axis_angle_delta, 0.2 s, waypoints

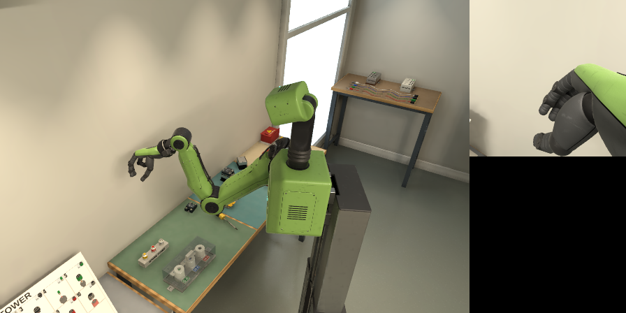R 603 -141 461, 33 23 -92, 92 -30 25, 26, tips 15 26 125, 24 67 125, 6 67 125, -10 41 66. Base. Camera 173 890 1219, 6 -84 -53, -100 -8 2

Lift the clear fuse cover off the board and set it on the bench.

position: -2.5 0.0 -4.7; rotation: 0.79 -0.01 -0.62 2.0; gripper: 2.6; thumb: 0.0 0.0 0.0; index: 0.0 0.0 0.0; middle: 0.0 0.0 0.0; ring: 0.0 0.0 -0.1
base: 0.0 0.0 0.0
